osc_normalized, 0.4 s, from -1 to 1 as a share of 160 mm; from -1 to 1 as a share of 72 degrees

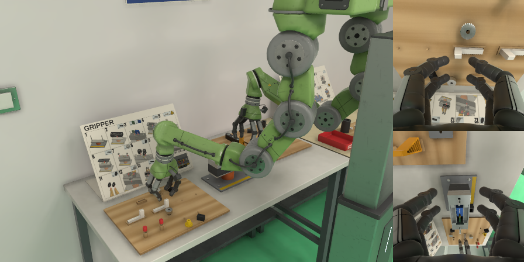R 433 -79 155, 3 17 -99, -99 14 0, 71, tips 18 -44 146, 18 44 146, -18 44 146, -18 -43 146. L 474 336 67, 17 -3 -99, 13 99 0, 32, tips 18 24 147, 18 -24 146, -18 -24 146, -18 23 146. Base. Camera -384 977 762, 67 -63 -40, -69 -72 -2

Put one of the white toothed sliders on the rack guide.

[-0.078, -0.578, 0.156, 0.184, -0.021, 0.002, -0.14, 0.000, 0.000, 0.000, 0.000, 0.000, 0.000, 0.000, 0.000, 0.000, 0.000, 0.000, 0.000, -0.002, -0.006, 0.003, 0.000, 0.000, 0.000, 0.48, 0.000, 0.000, 0.000, 0.000, 0.000, 0.000, 0.000, 0.000, 0.000, 0.000, 0.000, 0.000, 0.000, 0.000, 0.000]
